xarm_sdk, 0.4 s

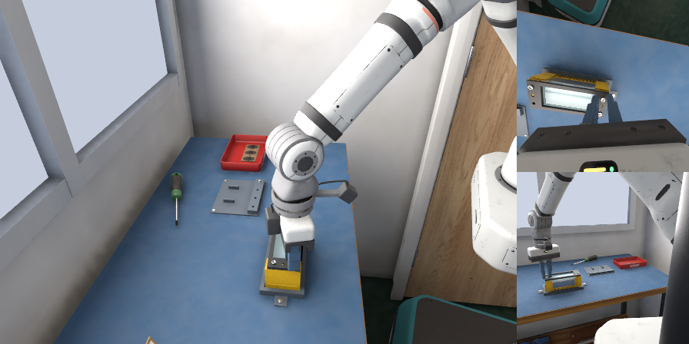R 477 406 883, 0 -1 -100, -53 85 0, 15. Camera 318 852 1371, 38 -76 -54, -90 -43 -3
arm.set_servo_cartesian([477.5, 406.3, 882.5, -179.8, -0.3, -148.2])
arm.set_gripper_position(114)

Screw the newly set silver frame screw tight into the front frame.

arm.set_servo_cartesian([477.6, 406.4, 882.3, -179.4, -0.1, -186.3])
arm.set_gripper_position(0)
